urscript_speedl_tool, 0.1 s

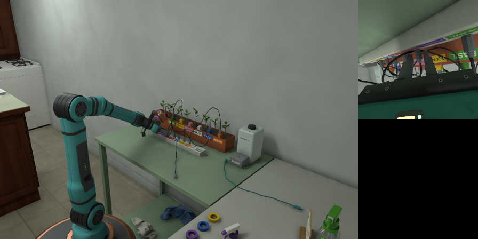R -68 765 1682, 84 50 24, -27 1 96, 24. Base. Camera 816, 0 37 93, 100 -1 0

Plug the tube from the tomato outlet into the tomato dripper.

speedl(in_tool([-0.020, -0.003, -0.172, -0.19, 0.18, -0.03]), a=5)
rq_move(199)
set_base([0.000, 0.000, 0.00])
